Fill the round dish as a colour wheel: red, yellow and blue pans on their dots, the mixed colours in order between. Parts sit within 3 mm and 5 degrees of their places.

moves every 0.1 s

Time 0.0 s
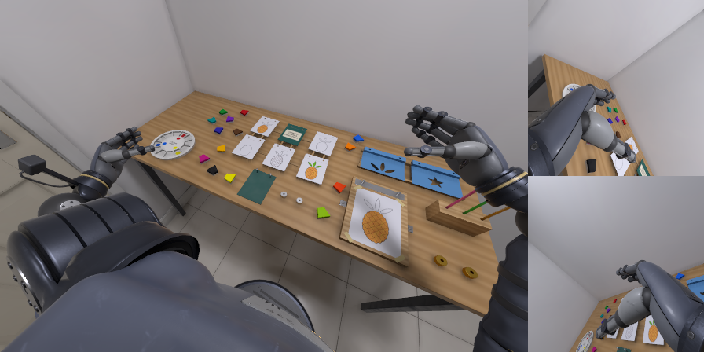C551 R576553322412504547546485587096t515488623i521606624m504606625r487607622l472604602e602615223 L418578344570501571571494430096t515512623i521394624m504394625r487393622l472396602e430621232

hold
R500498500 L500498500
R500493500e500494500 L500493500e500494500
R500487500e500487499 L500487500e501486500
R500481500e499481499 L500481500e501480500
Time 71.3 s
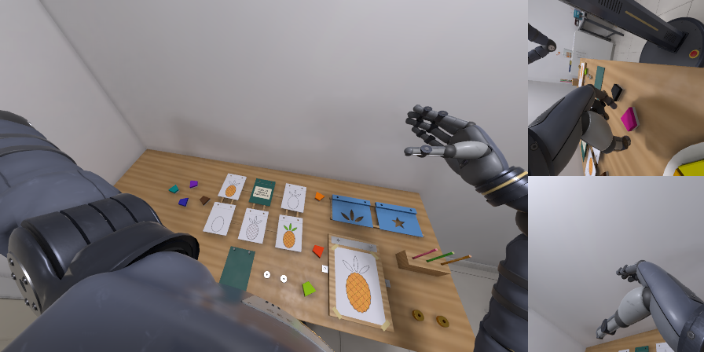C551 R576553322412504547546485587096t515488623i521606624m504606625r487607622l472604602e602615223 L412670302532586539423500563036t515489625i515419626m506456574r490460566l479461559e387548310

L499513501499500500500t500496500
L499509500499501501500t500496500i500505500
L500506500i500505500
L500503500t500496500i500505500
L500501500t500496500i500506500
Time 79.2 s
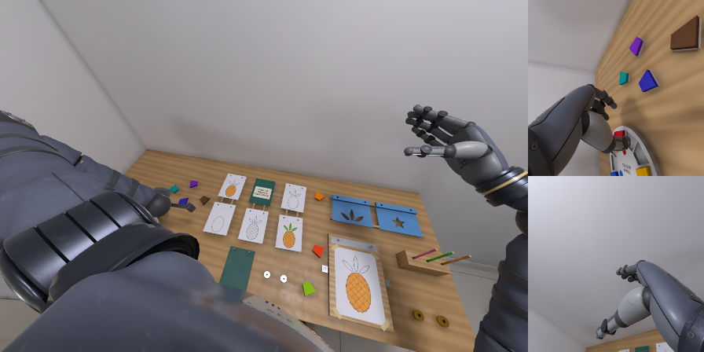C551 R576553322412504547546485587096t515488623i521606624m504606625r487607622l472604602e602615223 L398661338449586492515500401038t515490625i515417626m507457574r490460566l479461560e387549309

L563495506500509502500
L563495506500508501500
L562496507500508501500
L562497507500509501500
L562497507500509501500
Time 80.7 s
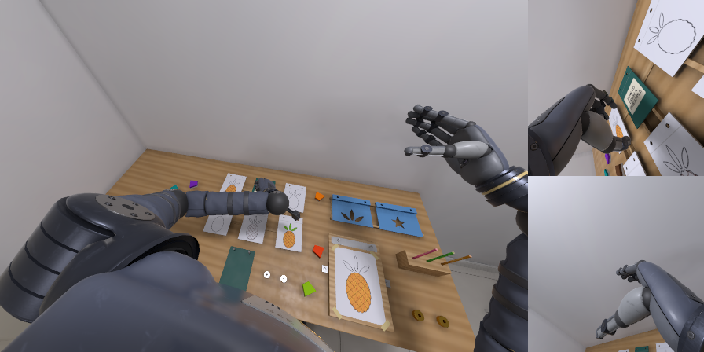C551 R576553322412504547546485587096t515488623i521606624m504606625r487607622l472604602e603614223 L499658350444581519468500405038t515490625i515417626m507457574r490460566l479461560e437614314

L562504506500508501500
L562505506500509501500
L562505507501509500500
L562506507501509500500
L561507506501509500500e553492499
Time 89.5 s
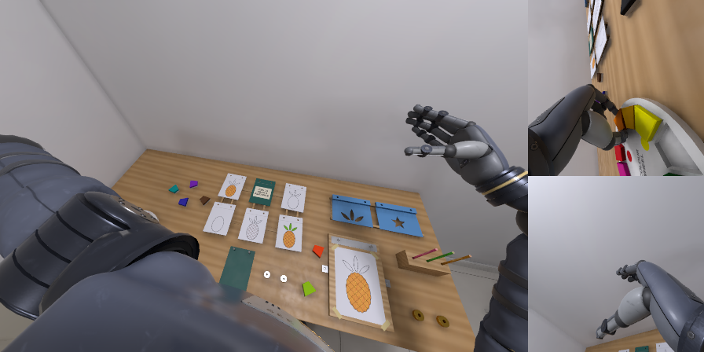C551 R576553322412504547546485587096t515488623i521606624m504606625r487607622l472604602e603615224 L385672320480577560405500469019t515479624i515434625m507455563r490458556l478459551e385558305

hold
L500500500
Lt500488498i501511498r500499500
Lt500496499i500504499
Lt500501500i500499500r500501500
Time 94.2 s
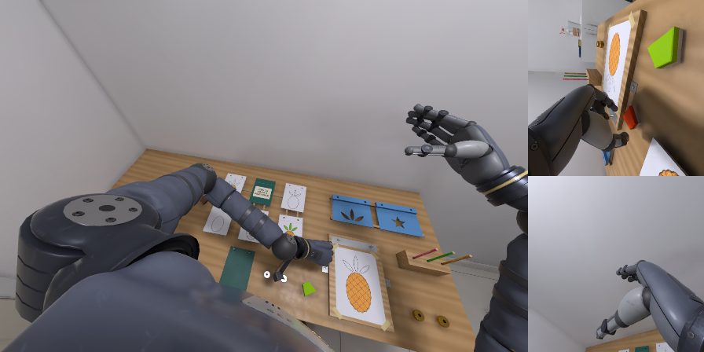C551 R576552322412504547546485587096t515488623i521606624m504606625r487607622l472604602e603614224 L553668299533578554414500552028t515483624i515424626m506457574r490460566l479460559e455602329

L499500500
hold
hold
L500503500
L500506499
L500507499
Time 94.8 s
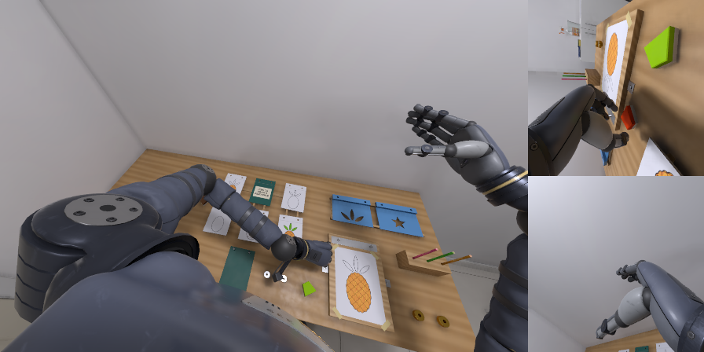C551 R576552322412504547546485588096t515488623i521606624m504606625r487607622l472604602e603614224 L553670299533578554414500552028t515483624i515424626m506457574r490460566l479460559e455603328

L500508500
L500508500
L500507500
L500505500
L500503500
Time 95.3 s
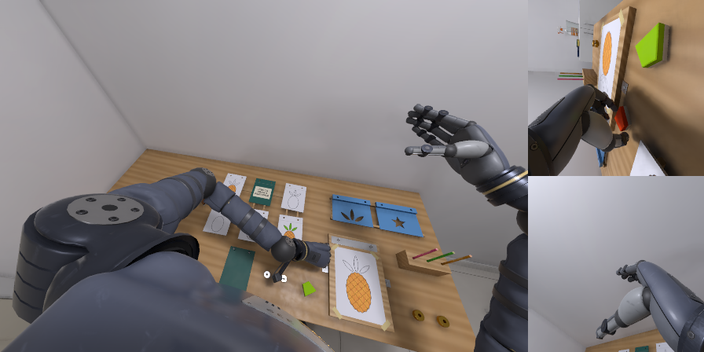C551 R576552322412504547546485587096t515488623i521606624m504606625r487607622l472604602e603614224 L553673299533578554414500552028t515483624i515424626m506457574r490460566l479460559e454605326

hold
hold
L501500500500500501500t500495500i500505500
L501501499i500506500
Lt500495500i500506500
L499500500500501500500t500495500i500506500
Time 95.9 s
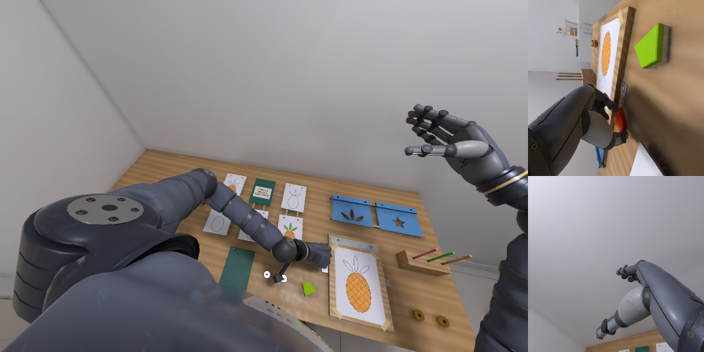C551 R576552322412504547546485587096t515488623i521606624m504606625r487607622l472604602e603614224 L553674298532578554414499552021t515479624i515429626m506457574r490460566l479460559e455605326

Lt500496500i500507500
Lt500499499i500503499
Lt500494499i501508498m500500499r500500499l500500499
Lt501488497i502512496m500500497r500500497l500500497
L500498499t501484496i502514496l501500497
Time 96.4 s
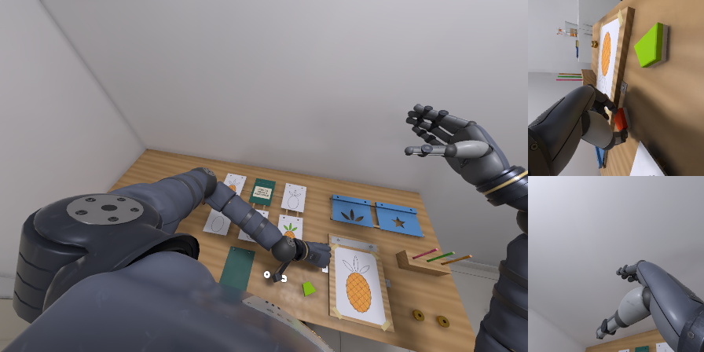C551 R576552322412504547546485587096t515488623i521606624m504606625r487607622l472604602e603614224 L553673299533578554415500553018t515478624i515432625m506457573r490459565l478460558e455604327

L500495499m500500497r500500497
L500490500t501485497m500500497r500500497l501499498
L500486501i502514497m500500497l500500498
L500485500m500500497r500500497l500500498
L500486500m500500497r500500497l500500498
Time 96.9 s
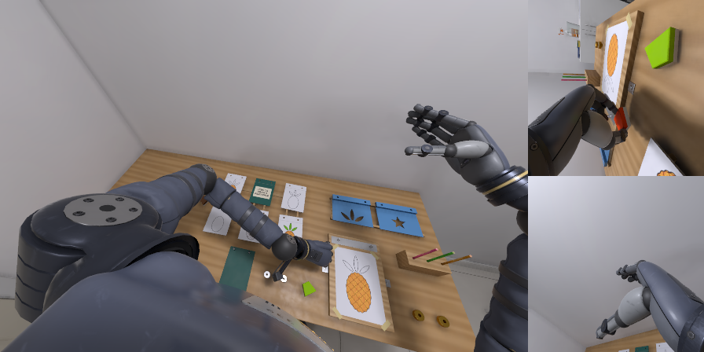C551 R576552322412504547546485587096t515488623i521606624m504606625r487607622l472604602e603614224 L553668298533578554415500553017t515477624i515432626m506457568r491460560l479460555e455602328

L500492500
L500497500i502515496m500500497r499499498l500499498
hold
hold
Lm500499498r500499499l500499499
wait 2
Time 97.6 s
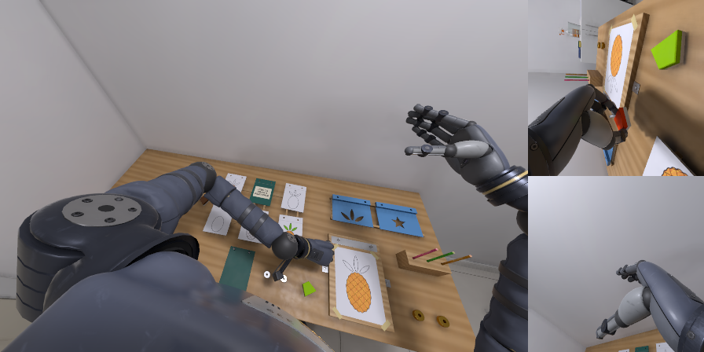C551 R576552322412504547546485587096t515488623i521606624m504606625r487607622l472604602e603614224 L553666298533578554415500553018t515477624i516432626m506456563r490458557l478458551e455601329

L501500500m500499499r500499499
hold
hold
hold
L496498501500499500500
L490496502500498500500e492497501
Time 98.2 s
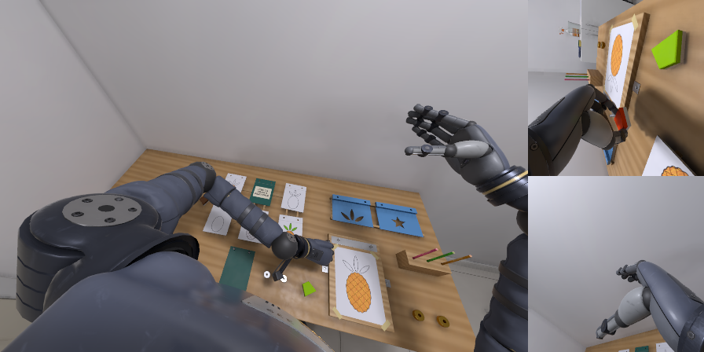C551 R576552322412504547546485587096t515488623i521606624m504606625r487607622l472604602e603614224 L552665299532578554414500552018t515477624i516432626m506455562r490458556l478458551e454601329

L476494504500494500500e479497501
L462491506501491500500e466498498
L449490508501488500500e453497495
L443490510500486500500e447493492
L440492510500486500500e445489489
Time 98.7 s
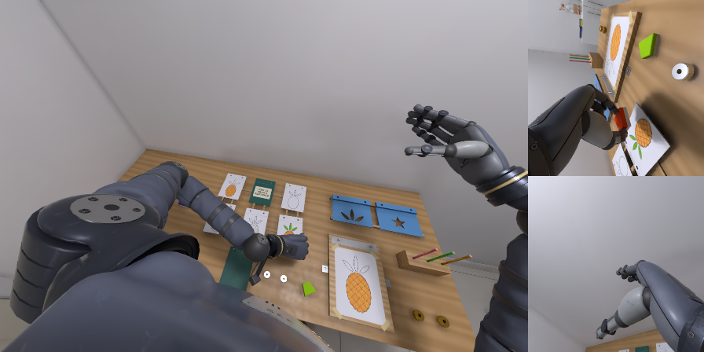C551 R576552322412504547546485588096t515488623i521606624m504606625r487607622l472604602e603614224 L528661303521578559406500534018t515477624i516432626m506455562r490457556l478458551e435599327

L441493510501486500500e447486487
L441494510501486500500e449481486
L441494511500486500500e451476485
L441495511500486500500e454473484
L441496510500485500500e458470483
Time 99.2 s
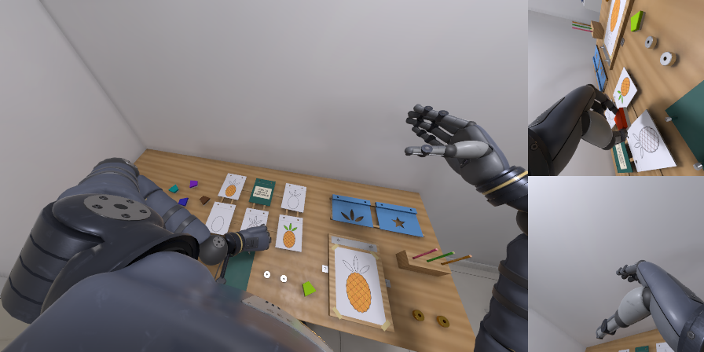C551 R576552322412504547546485588096t515488623i521606624m504606625r487607622l472604602e603614224 L495657308506578563400500509018t515477624i516432626m506455562r490457556l478458551e408587319

L440497510501485500500e463467484
L440498511501486500500
L441499511500486500500
L441499511500486500500t502486497
L441500511501486501500
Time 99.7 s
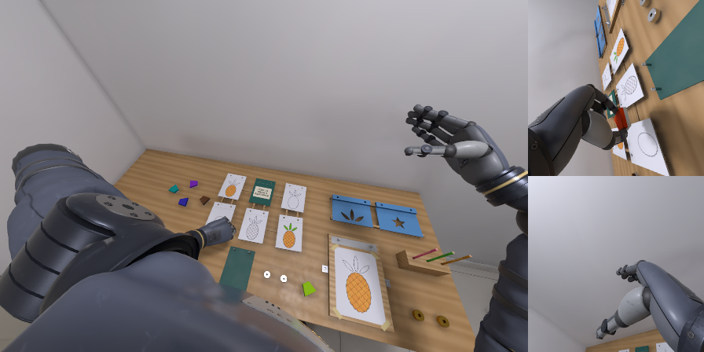C551 R576552322412504547546485588096t515488623i521606624m504606625r487607622l472604602e603614223 L462657314489577562402501482018t515477624i516432626m506455562r490457556l478458551e390568311

L441501511501485501500
L441503512500485500500
L441503512500486500500
L440504511500486500500
L440505511500485500500
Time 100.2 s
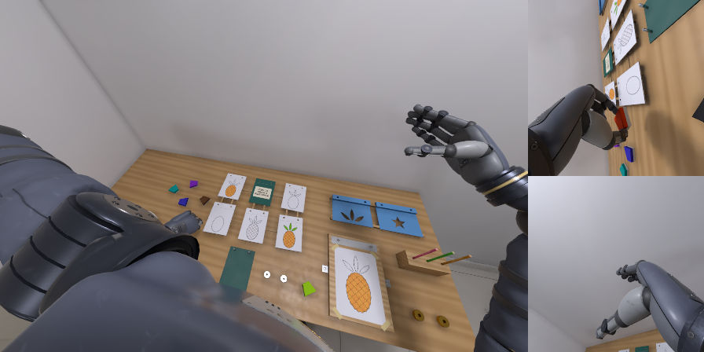C551 R576552322412504547546485588096t515488623i521606624m504606625r487607622l472604602e603614224 L430658320473577558410501457018t516477624i516432626m506455562r490457556l478458551e385553305

L440506512500485500500
L441506512500486501500
L441507512501486501500
L441508511501485500500
L442509511500486500500
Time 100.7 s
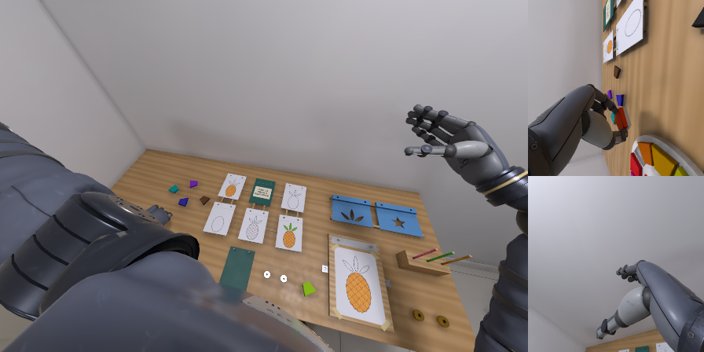C551 R576552322412504547546485588096t515488623i521606624m504606625r487607622l472604602e603614224 L397662325459577549424501435018t516477624i516432626m506455562r490457556l478458551e384548304

L446511511500487501500
L457511508500489501500
L471509505500492500500
L485506503
L495504501
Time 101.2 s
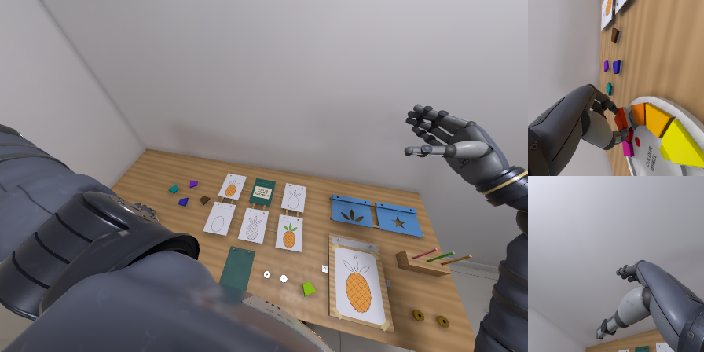C551 R576552322412504547546485588096t515488623i521606624m504606625r487607622l472604602e603614223 L380667329453577543434501425018t516477624i516432626m506455562r490457556l478458551e384551305

hold
hold
hold
L501502500500500501500
L501505500
L501507500500501501500
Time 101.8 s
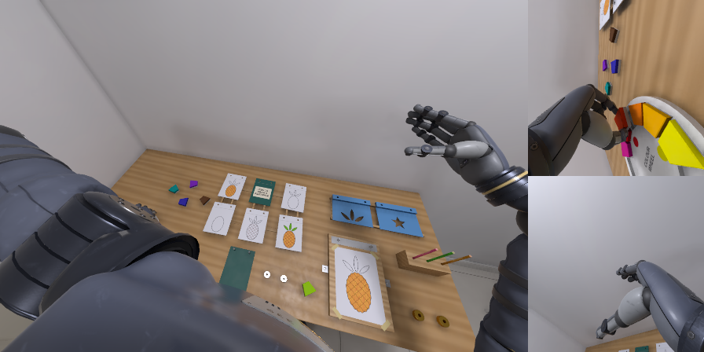C551 R576552322412504547546485587096t515488623i521606624m504606625r487607622l472604602e603614224 L380668329452577543434500425018t516477624i516432626m506455562r490457556l478458551e385552305

L500507499
L500506499
L500505500
L500505500
L500504500
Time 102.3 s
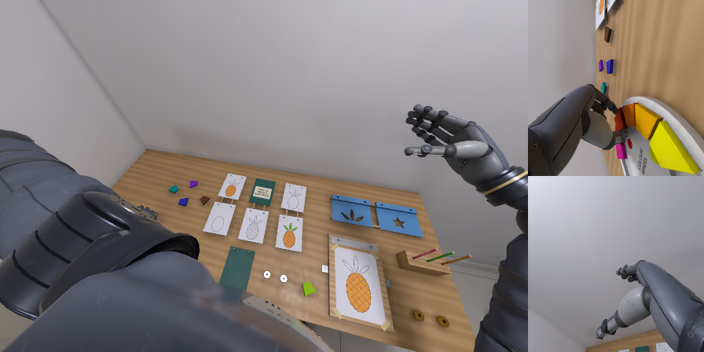C551 R576552322412504547546485587096t515488623i521606624m504606625r487607622l472604602e603614224 L380672328452576543433500426018t516477624i516432626m506455562r490457556l478458551e385556306

hold
hold
hold
Lt501493499i501507499
Lt499500500i500501500
Lt500502500i500499500
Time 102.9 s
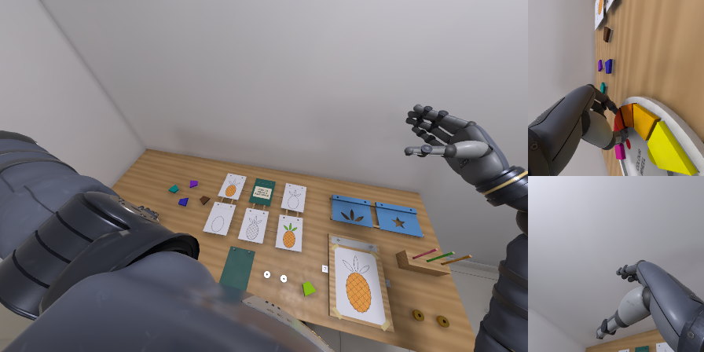C551 R576552322412504547546485587096t515488623i521606624m504606625r487607622l472604602e603614223 L380672328452576543433500426020t516478624i516431626m506455562r490457556l478458551e385556306

Lt500503500i500497500
L500496500t500503500i500496500
L501492500t500507500i500491500m500501503r500501502l500501501
L501488500t500510500i500488500m500501506r500503503l500500503
L502486501500502500500r500502506l500501504
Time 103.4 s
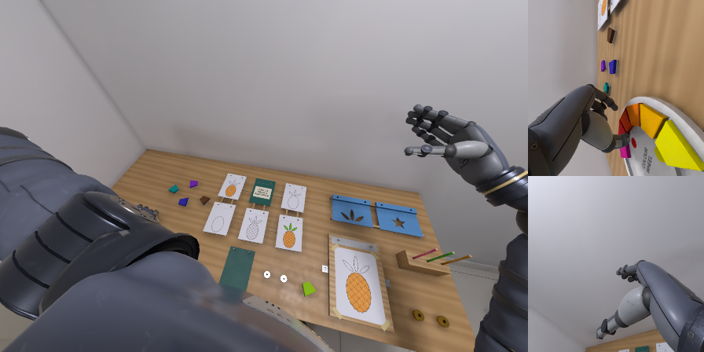C551 R576552322412504547546485587096t515488623i521606624m504606625r487607622l472604602e603614223 L380668328452576543433500426034t516487625i515420626m506456567r490460559l478459553e385553305

L507485505500507500500m500500506r500501504
L514487510500513500500t499501500m500500506r500500503l501502504
L525490518500522500500r500500502
L533494525500529500500m500500503r500500502l501501503e498490496
L537499528500534499500r500500502l500500502e498496496
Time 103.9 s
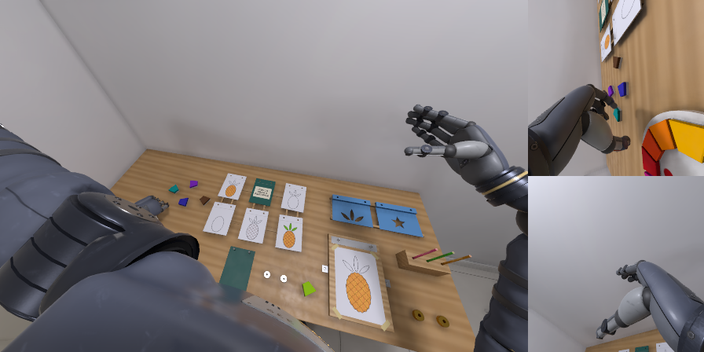C551 R576553322412504547546485587096t515488623i521606624m504606625r487607622l472604602e603615223 L393663338471576558411500455038t515490624i516417626m506456574r490460564l479461558e384546304

L537504529499535499500r500500502e500503500
L534509526499532500500r500500502l500500501
L528512523500527500500
L519510515500518500500
L510506507500509500500
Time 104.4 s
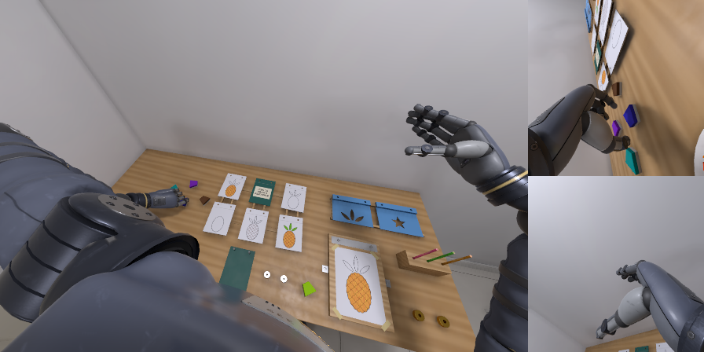C551 R576552322412504547546485588096t515488623i521606624m504606625r487607622l472604602e603614223 L408667350500577564400499501038t515489624i516417626m506456574r490460566l479461559e385551305

L504503502
hold
hold
hold
L500506500500501500500t500496500i499502500
L500512500i499503500
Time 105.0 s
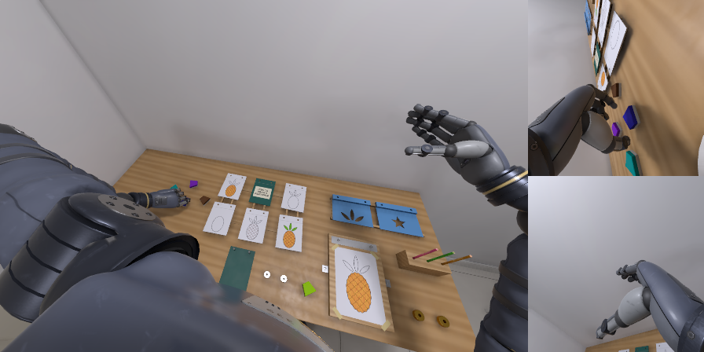C551 R576552322412504547546485587096t515488623i521606624m504606625r487607622l472604602e603614224 L409669350501577564400500502037t515489624i515417626m506456574r490460566l479461559e385553306

L500512500t501496500
L500509500t500496500i500504500
L500505500500500499500t500496500i500505500
L500503500t500496500i501506500
Lt500496500i500507500
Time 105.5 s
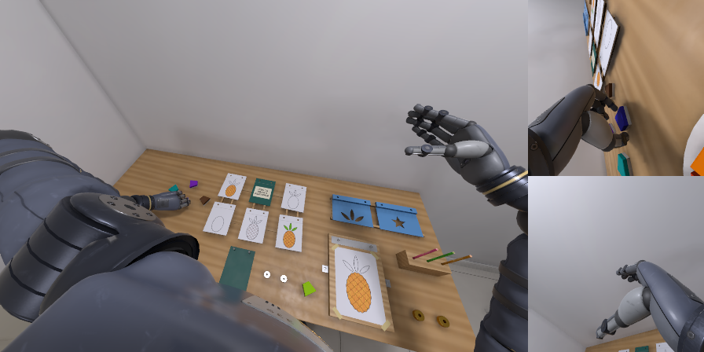C551 R576552322412504547546485587096t515488623i521606624m504606625r487607622l472604602e603614224 L409673350502577564400501503028t515483625i515424626m506456574r490460566l479461559e386558307

Lt500496500i500507500
Lt500496500i500507500
Lt500496500i500508500
Lt500496500i500508499
Lt500497499i500505498
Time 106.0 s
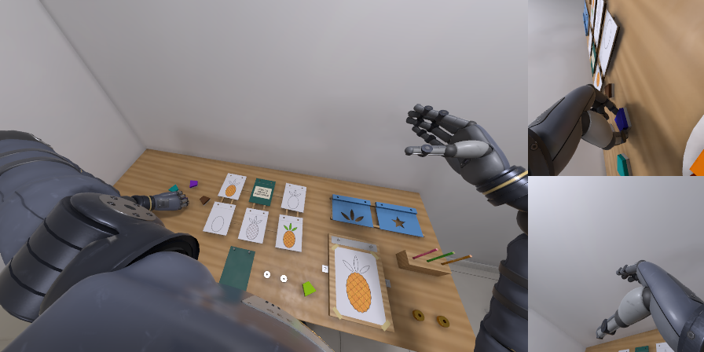C551 R576552322412504547546485587096t515488623i521606624m504606625r487607622l472604602e603614224 L409673350502577564400501503020t515479625i515432626m506456574r490460566l479461559e386558308

Lt500490498i501509497m500500498r500499498l500500498
Lt501484496i502514496m500500497r500500497l501500497
L500497500m500500497
L500494500t501484496i502515496m500500497r500500497l501499497
L500490500t501485497m500500497r500500497
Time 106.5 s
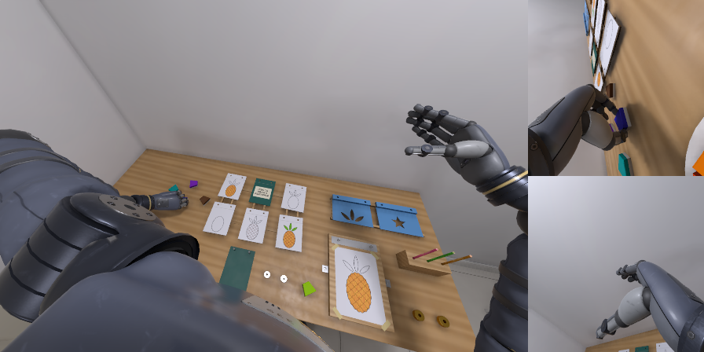C551 R576552322412504547546485588096t515488623i521606624m504606625r487607622l472604602e603614224 L409672350502577564400501503018t515478624i515433625m507456571r490460563l479461556e386557307

L500487500m500500497l500500498
L500485500t501486497m500500497r500500497l500500498
L500486499
L500491500t501485497m500500497r500499497l500499498
L500497500
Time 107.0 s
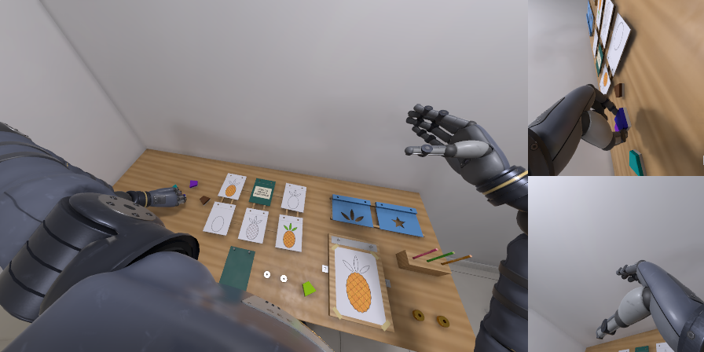C551 R576552322412504547546485587096t515488623i521606624m504606625r487607622l472604602e603614224 L409666350502577564400501503018t515478624i515433625m507456566r490460558l479460553e385550305

Lm500500497l500499498
Lr499499499
hold
L498499499500498500500
L496498498500494500500m500499499r500499499
L492495494500485500500
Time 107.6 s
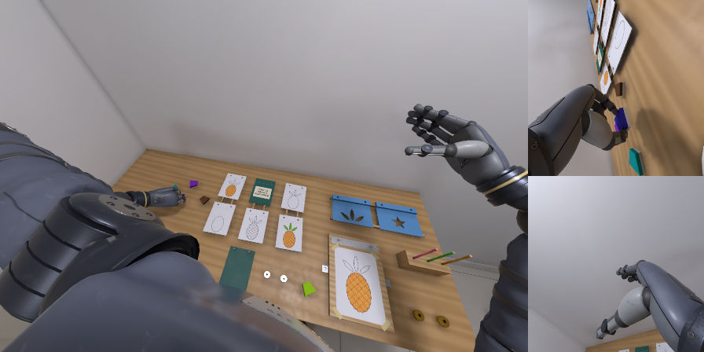C551 R576552322412504547546485588096t515488623i521606624m504606625r487607622l472604602e603614224 L408665350500577564400501499018t515478624i515433625m507455563r490458557l478459551e385550305

L486493491500476500500
L481492489500468500500
L479493488500463500500
L477494488500461501500
L476495488500461501500
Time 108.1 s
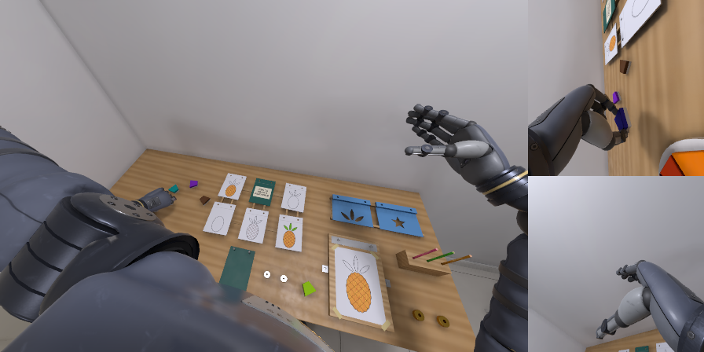C551 R576552322412504547546485587096t515488623i521606624m504606625r487607622l472604602e603614224 L397662344464577553417501444019t515478624i515433625m507455563r490458556l478459551e384545303

L476496489500461500500
L475497489500461500500
L475498490500461501500
L475499491500461501500
L475499491500460500500
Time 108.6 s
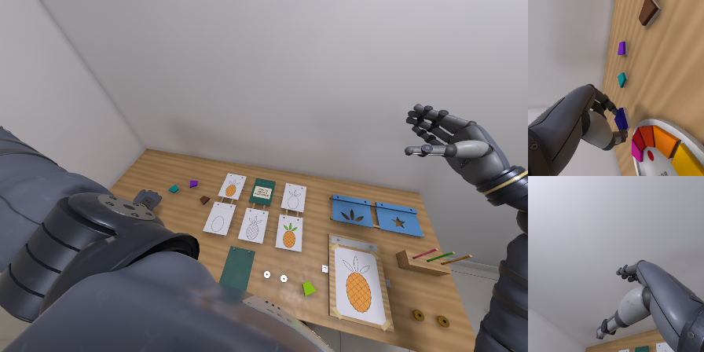C551 R576552322412504547546485587096t515488623i521606624m504606625r487607622l472604602e603614224 L382660337438577516474500403019t515478624i515433625m507455562r490458556l478459551e384545303

L474500491500460500500
L472501491500461500500
L472502492500461500500
L471502492500461500500
L471503492500461500500
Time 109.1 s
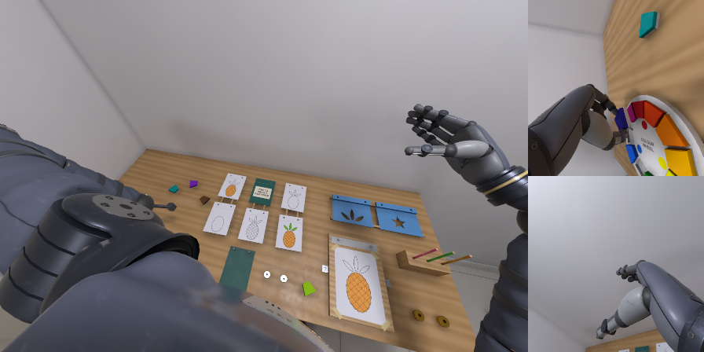C551 R576552322412504547546485587096t515488623i521606624m504606625r487607622l472604602e603614224 L368661329443577471545499411019t515478624i515433625m507455562r490458556l478459551e384548304

L470504491500460501500
L470505490500461501500
L469507490500462500500
L471509490500464500500
L477508492500471500500
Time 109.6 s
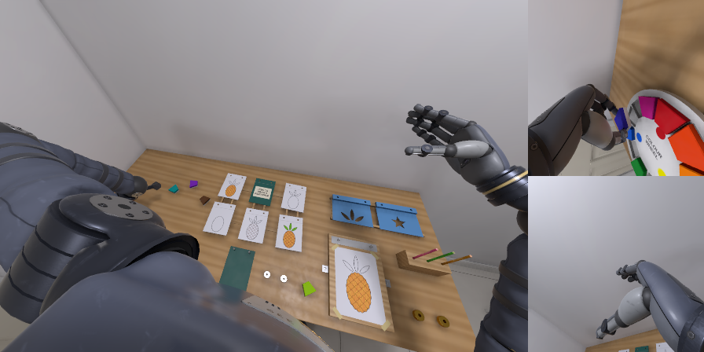C551 R576552322412504547546485587096t515488623i521606624m504606625r487607622l472604602e603614224 L353665322476576440592499461019t515478624i515433625m507455562r490458556l478459551e386554307

L485507494501481500500
L492505497501490500500
L497503498
L500502499
hold
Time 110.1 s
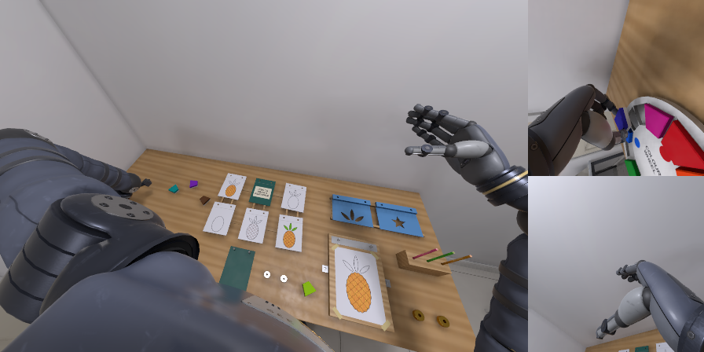C551 R576552322412504547546485587096t515488623i521606624m504606625r487607622l472604602e603614224 L349667321487577437598499479019t515478624i515433625m507455562r490458556l478459551e387558309

hold
hold
L501501500499499501500
L501504500
L501506500
L500506500
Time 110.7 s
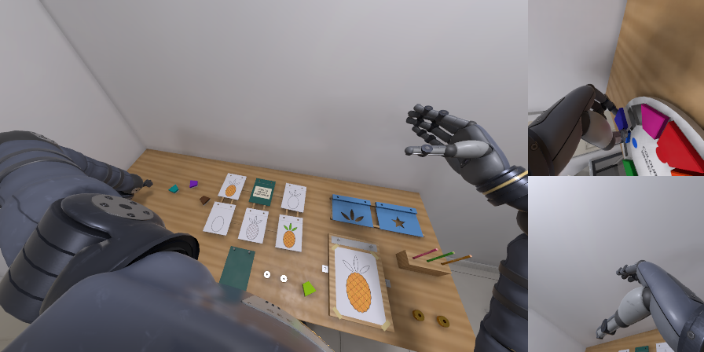C551 R576552322412504547546485588096t515488623i521606624m504606625r487607622l472604602e603614224 L349669320487576436598500480019t515478624i515433625m507455562r490458556l478459551e388560310

L500506500t500485497r500499500l500499500
L500506500
L500504500
L501503500
hold
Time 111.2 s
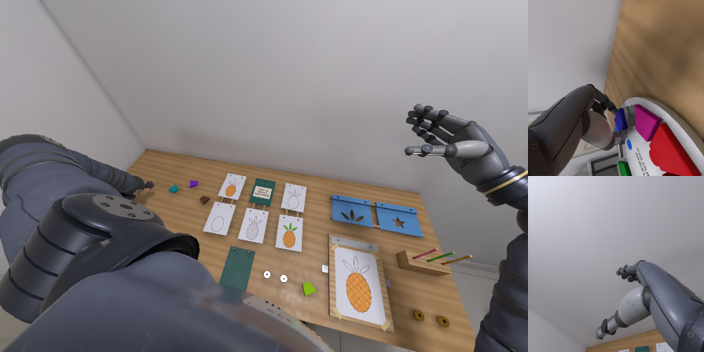C551 R576552322412504547546485588096t515488623i521606624m504606625r487607622l472604602e603614224 L350672321487576436598500480019t514478624i515433625m507455562r490457556l478458551e389562310

hold
hold
L500500500t500492499i501508499
Lt500499500i500501500
Lt500501500i500499500
Lt500503500i500498500
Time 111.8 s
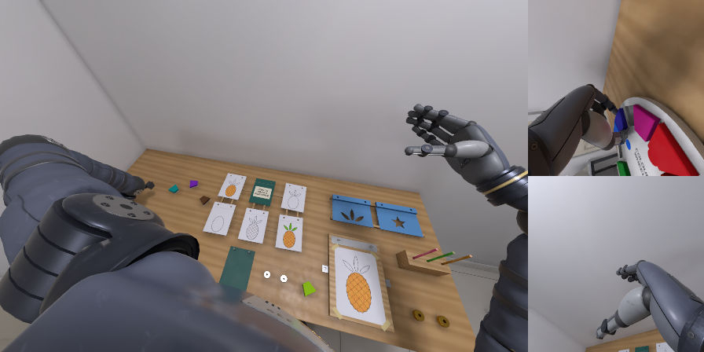C551 R576552322412504547546485588096t515488623i521606624m504606625r487607622l472604602e603614224 L350672321487576437598500480021t514479625i514432626m507455562r490457556l478458551e389562310

Lt500504500i500497500
Lt500508500i500490500m500501503r500501502l500501501
Lt500510500i500486500m500501506r500502504l501502505
Lt501507500r500501503l500501503
Lm500500506r500501507l501502505
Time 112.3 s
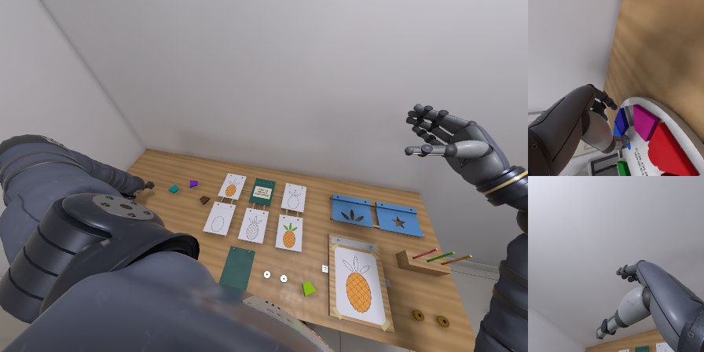C551 R576552322412504547546485587096t515488623i521606624m504606625r487607622l472604602e603614224 L350672321487576437598500480037t514489625i514418626m507456568r490459560l478460554e389562310

Lm499500506r500501505l500501504
Lr500501505
Ll500500502
L500498500m500500501
L500494500l501500501
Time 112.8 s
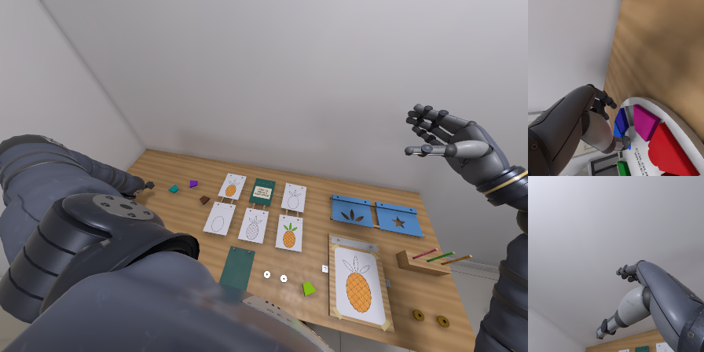C551 R576552322412504547546485588096t515488623i521606624m504606625r487607622l472604602e603614224 L350672321487576436598500480039t515490625i514416626m506456573r490460566l478461559e389562310

L500490500
L501487499
L507485499497502498500
L518485498494504494500
L534486496489508488500
